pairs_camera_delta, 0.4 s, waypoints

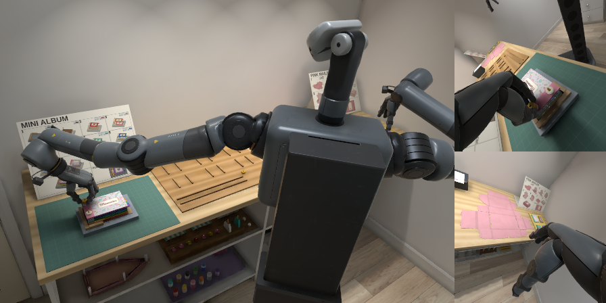R 617 -121 1245, -7 85 53, 21 -50 84, 96, tips 17 -13 122, 29 106 123, 6 107 125, -18 107 121. L -499 168 1116, -7 84 54, -95 11 -29, 12, tips 18 -31 123, 25 -59 125, 6 -61 124, -14 -43 57. Base. Camera 847, 7 -85 -52

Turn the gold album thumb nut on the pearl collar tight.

R: position x=+0 y=+0 z=+1 rotation rx=-0.1 ry=+0.0 rz=+0.0 | L: position x=+0 y=+0 z=+1 rotation rx=-0.2 ry=-0.1 rz=-0.2 grip=+5 thumb thumb_x=+0 thumb_y=+3 thumb_z=+0 index index_x=+0 index_y=-2 index_z=+0 middle middle_x=+0 middle_y=-3 middle_z=+1 ring ring_x=+0 ring_y=+1 ring_z=+1 | base forward=+0 left=+0 turn_left=+0.0
